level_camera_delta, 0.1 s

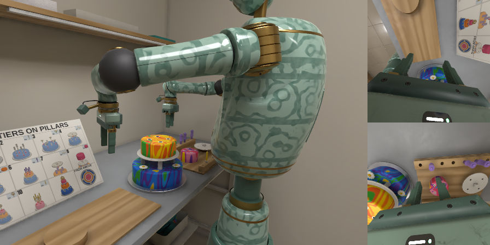R -62 288 1235, 0 100 0, 37 0 93, 36. L -248 261 745, -2 100 -1, -56 0 83, 76. Base. Camera 1292, 1 21 98, 100 -6 0

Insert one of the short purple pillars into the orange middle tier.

R493541516501513501500 L500500500 B500500500
